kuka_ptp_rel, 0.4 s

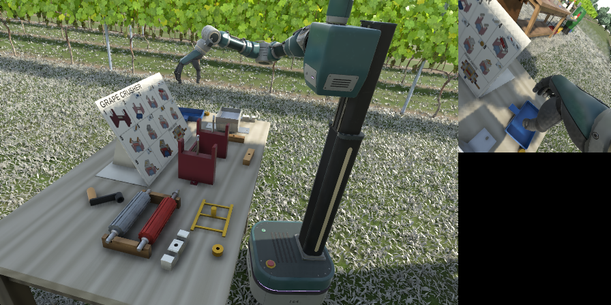R joints 44 63 -36 104 64 -72 23, 560 -287 992, -5 7 -100, 99 14 -4, 66, tips 15 7 124, 21 87 126, 4 87 125, -12 87 122, -27 89 109. Torso joints 720. Base. Camera 455 986 1325, -8 -87 -48, -100 4 8

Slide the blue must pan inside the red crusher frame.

PTP_REL {A1 1.39, A2 -2.78, A3 -1.54, A4 2.67, A5 -11.58, A6 -8.10, A7 19.47}
GRIP(65.9)
